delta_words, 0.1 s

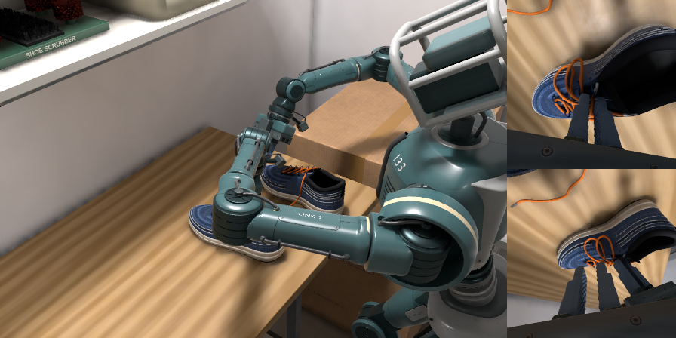R -5 748 1098, -41 80 -44, 63 -10 -77, 14. L -56 801 977, -21 98 8, 23 13 -96, 8. Base. Camera 919, -2 57 82, 100 3 0

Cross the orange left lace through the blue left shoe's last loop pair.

R right 0 L up 7 tipnear 1 open 1 B500500500
